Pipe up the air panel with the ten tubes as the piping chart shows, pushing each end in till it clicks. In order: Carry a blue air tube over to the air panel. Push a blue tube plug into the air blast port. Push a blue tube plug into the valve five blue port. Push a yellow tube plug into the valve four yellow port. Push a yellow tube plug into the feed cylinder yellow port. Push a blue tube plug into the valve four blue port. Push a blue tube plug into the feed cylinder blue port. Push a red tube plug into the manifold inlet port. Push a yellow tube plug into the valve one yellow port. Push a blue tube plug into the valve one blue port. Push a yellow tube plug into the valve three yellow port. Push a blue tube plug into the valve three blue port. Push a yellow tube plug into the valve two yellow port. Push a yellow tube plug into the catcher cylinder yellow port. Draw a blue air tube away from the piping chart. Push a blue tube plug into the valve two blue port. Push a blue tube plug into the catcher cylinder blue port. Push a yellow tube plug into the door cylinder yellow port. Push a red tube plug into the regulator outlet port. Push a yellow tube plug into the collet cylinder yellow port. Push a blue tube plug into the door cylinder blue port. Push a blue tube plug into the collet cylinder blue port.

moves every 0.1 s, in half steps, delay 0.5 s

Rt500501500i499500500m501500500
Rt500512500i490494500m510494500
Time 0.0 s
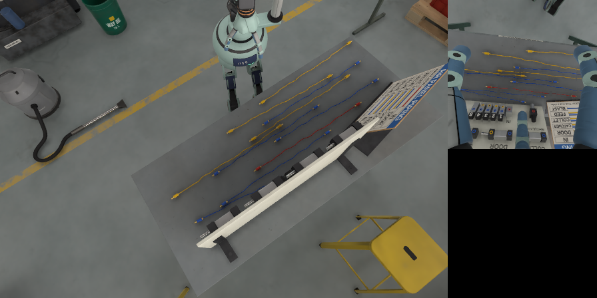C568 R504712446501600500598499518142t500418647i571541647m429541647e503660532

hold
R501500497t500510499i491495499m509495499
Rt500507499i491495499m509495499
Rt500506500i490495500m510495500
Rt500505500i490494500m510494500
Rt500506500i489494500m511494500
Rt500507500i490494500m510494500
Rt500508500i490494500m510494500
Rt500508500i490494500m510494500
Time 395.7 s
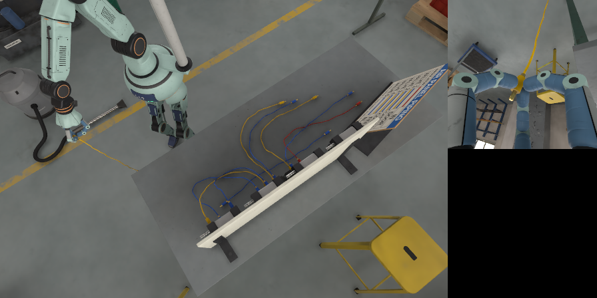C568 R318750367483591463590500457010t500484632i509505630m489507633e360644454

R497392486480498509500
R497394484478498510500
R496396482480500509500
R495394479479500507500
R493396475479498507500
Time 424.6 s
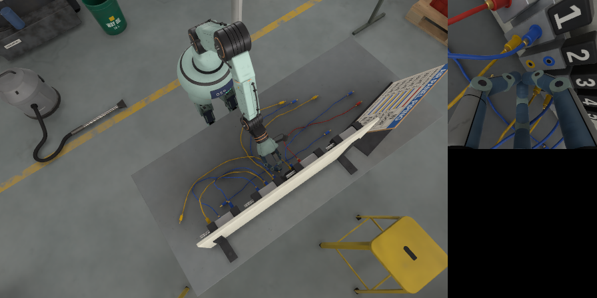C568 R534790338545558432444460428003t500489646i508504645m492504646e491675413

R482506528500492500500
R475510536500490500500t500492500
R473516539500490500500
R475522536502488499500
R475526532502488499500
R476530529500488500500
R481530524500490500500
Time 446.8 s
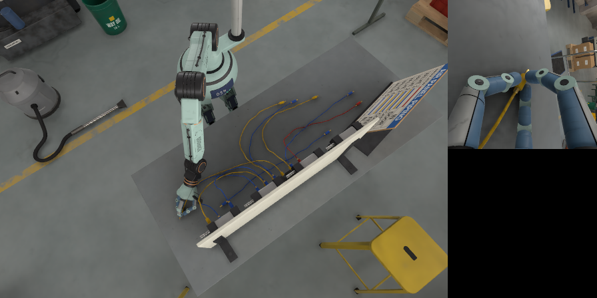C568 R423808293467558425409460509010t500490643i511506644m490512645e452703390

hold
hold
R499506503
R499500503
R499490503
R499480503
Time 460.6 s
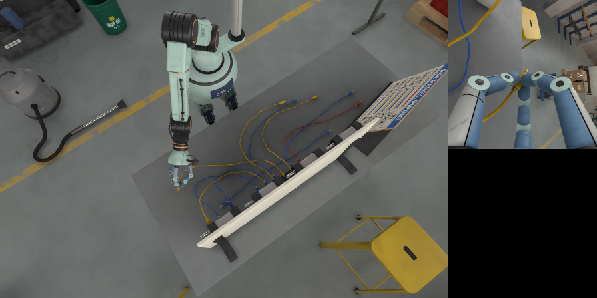C568 R429765318488553416409461488005t500488645i505503642m490509646e451662419

R570460524502466495500
R575466514502466495500
R580472506505468496500i499498500m507491496
R587480495505468496500
R590488483503470497500
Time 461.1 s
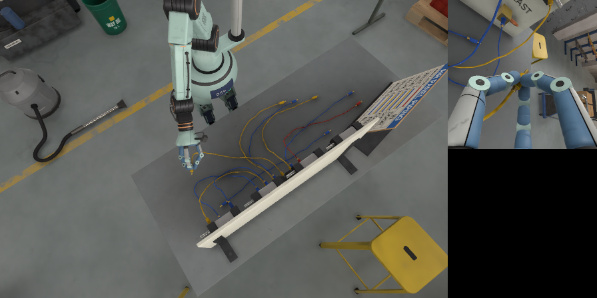C568 R445752332509553416412464468005t500488645i505503642m490509645e454651436

R587498471503474497500
R582504461504476499500
R575510448502480499500
R566514441502482499500
R560518434503486501500
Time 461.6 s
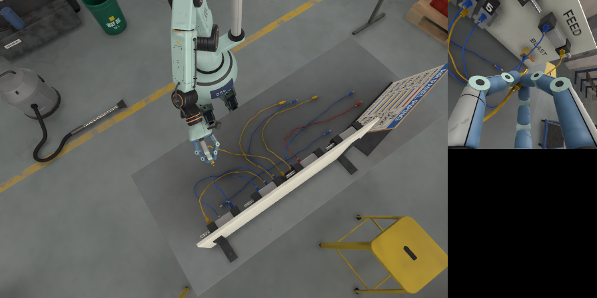C568 R467743335534555423424468443005t500488645i505502642m490509646e457648443

R550520436503492501500
R538520446503496501500t500508496i500499500m506490495
R526516459
R515508478
Rt500506497i502500501m504491496
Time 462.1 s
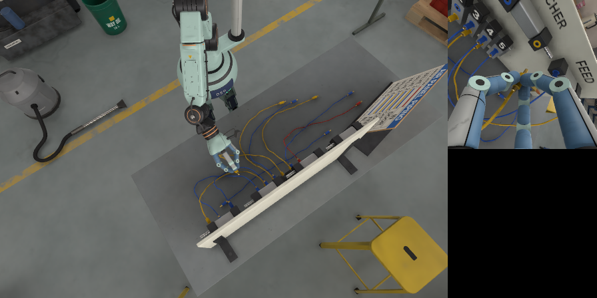C568 R488745323549556434437470428004t500488645i505502643m490509646e461653431

Rt500505497i503501501m502492497
Rt500504498i505502502m501493498
Rt500503498i502503501m501495498
Rt500503499
R499500498501502502500i499501500m504495498
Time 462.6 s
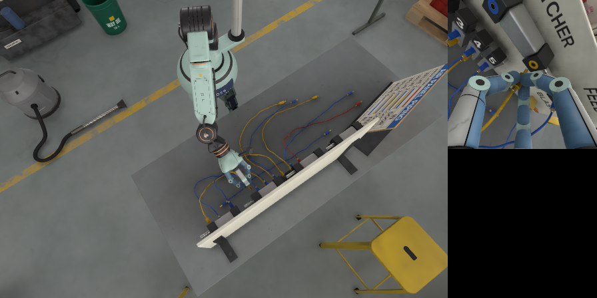C568 R498749311551558437441471425005t500488645i505502643m490509646e464661420

R501498496506502504500i499499499m505495497
R504496492508504506500t500504498i498499499
R502498493m505495497
hold
hold
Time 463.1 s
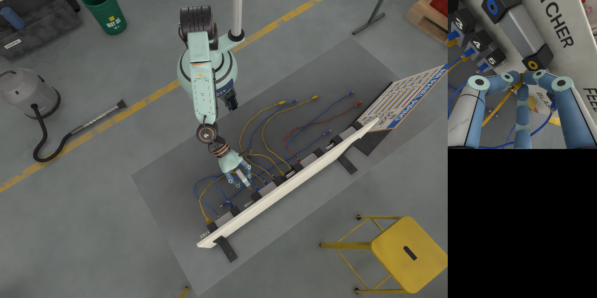C568 R498749311551558437441471425009t500488645i508505644m487508646e464661420

hold
hold
R505494496503498501500
R511490494503496501500
R510496492
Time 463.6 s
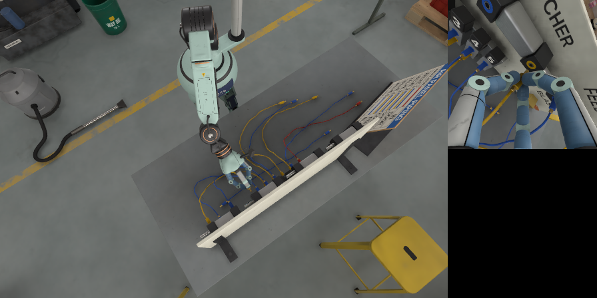C568 R498748310548562438440472425007t500488645i507504643m488508646e465661420

R507500491500498500500
R502502493
R501504496
R501504496
hold
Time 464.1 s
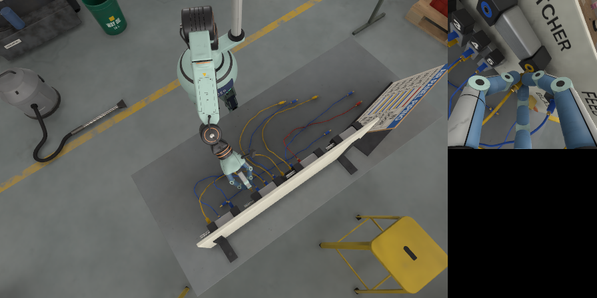C568 R500747309549563439441472424007t500488645i506504643m488508646e465661420

R501500497m506496497
R501500497
R503500497
R503500497
R502500495
